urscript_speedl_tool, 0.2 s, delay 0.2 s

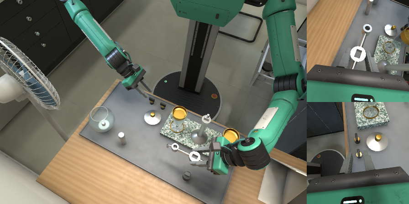R -27 841 591, 62 70 -34, -47 -1 -88, 28. L 146 764 259, -67 72 19, 27 0 96, 37. Base. Camera 925, 0 84 54, 100 0 0

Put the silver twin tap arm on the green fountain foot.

speedl(in_tool([0.000, 0.000, 0.000, 0.00, 0.00, 0.00]), a=5) # right
rq_move(191) # right
speedl(in_tool([0.105, 0.161, -0.132, -0.01, 0.01, -0.02]), a=5) # left
rq_move(192) # left
set_base([0.000, 0.000, 0.00])
